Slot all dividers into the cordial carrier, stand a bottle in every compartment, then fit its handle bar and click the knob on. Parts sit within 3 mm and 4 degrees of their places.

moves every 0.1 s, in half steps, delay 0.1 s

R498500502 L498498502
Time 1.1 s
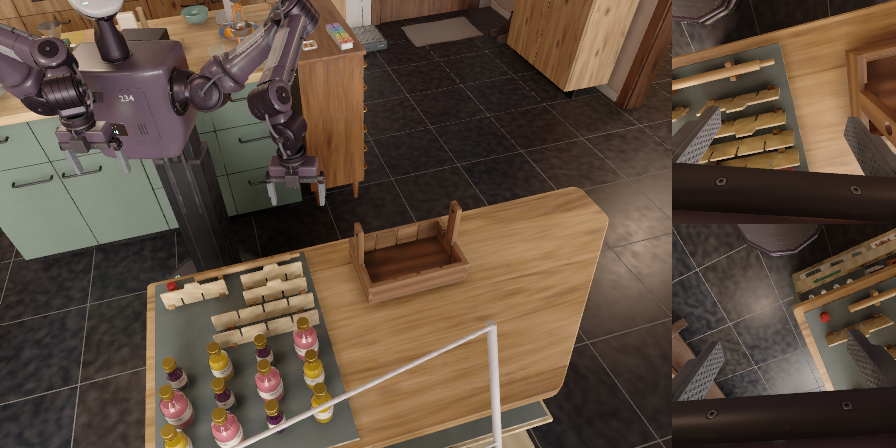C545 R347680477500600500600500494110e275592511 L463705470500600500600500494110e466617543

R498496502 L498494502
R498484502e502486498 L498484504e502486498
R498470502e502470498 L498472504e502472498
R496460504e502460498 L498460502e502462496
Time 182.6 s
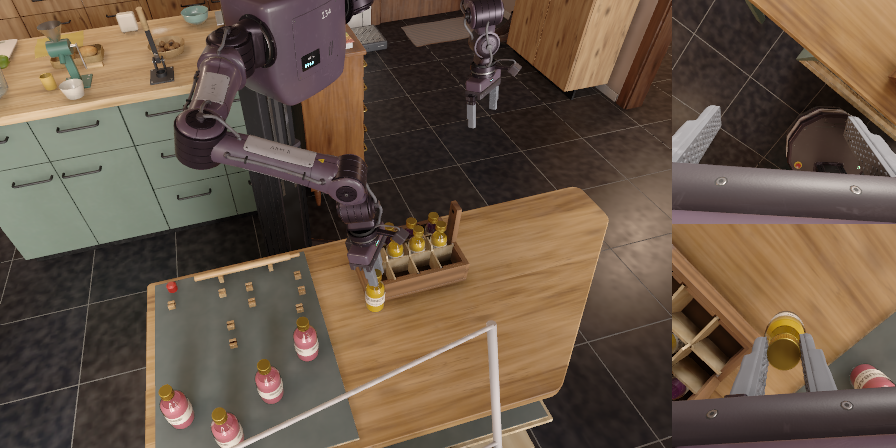C545 R513719423519598493468500405027e428628435 L594699548513599489433500425110e570611626

R552482560500464500500
R548482562500464500500e550490502
R540482565500464500500e546488502
R526482567500464498500e534490503 Le502500496
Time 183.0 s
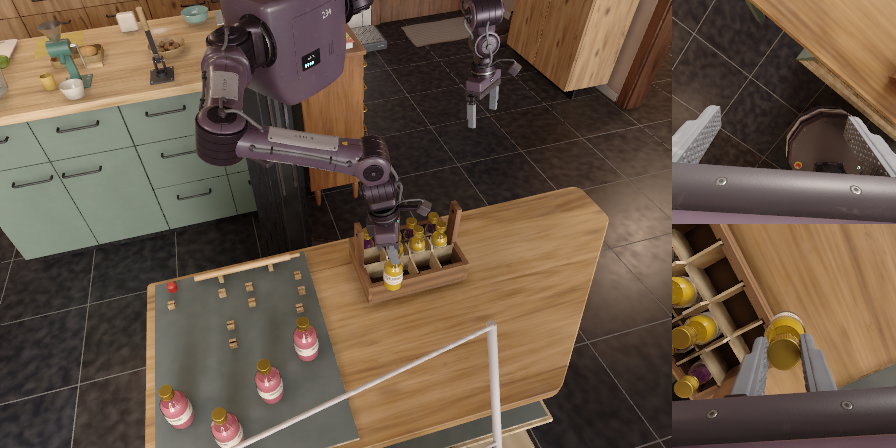C545 R523716435520598498492500400027e436627435 L594699548513599489433500425110e570611626

R500482572500464498500
R477482577500466500500
R447490578500470500500
R433492574502472500500
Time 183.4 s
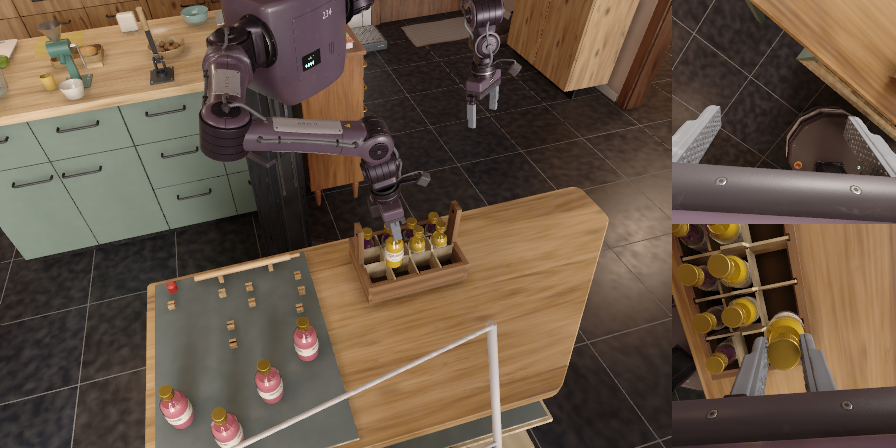C545 R522713451520598503519499402027e438625435 L594699548513599489433500425110e570611626

R440506558502480500500
R459516537500488500500
R479518519500494502500
R494514506
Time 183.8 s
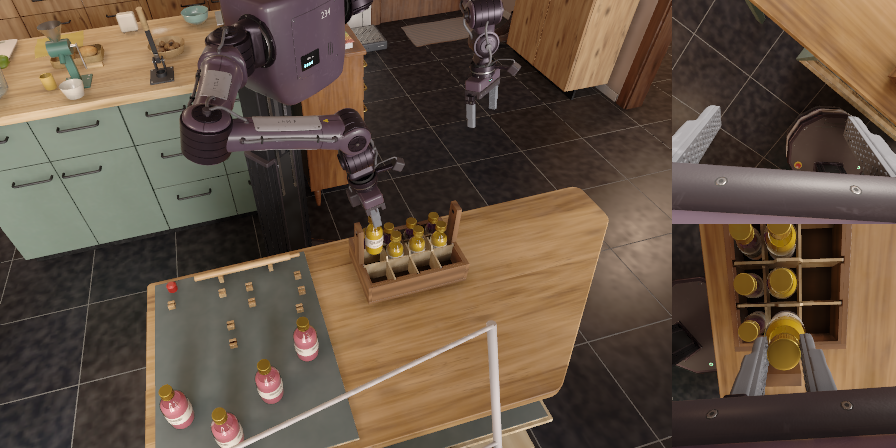C545 R510715462520598506532499405027e430627435 L594699548513599489433500425110e570611625

hold
R498500500
hold
hold
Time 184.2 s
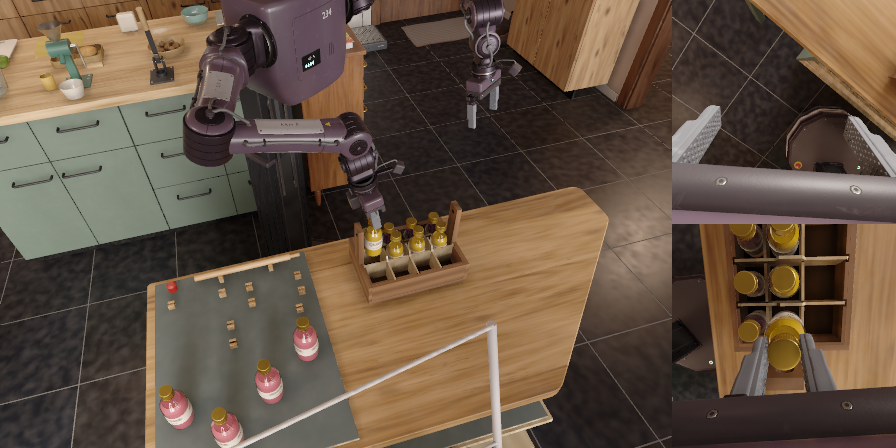C545 R511717462519598506532500405027e430627435 L594699548513599489433500425110e570611626

hold
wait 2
R498498500
hold
hold
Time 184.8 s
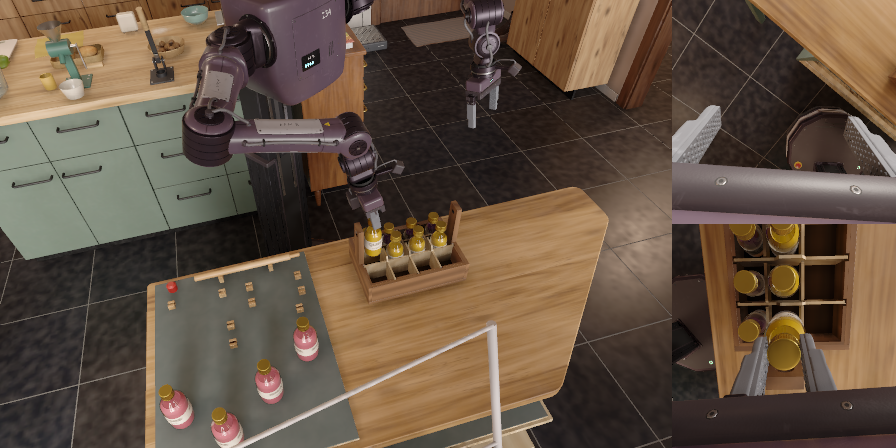C545 R511717462519598506532500405027e430627435 L594699548513599489433500425110e570611625

R496512502
R494528502502498498500
R496538502
R496542500
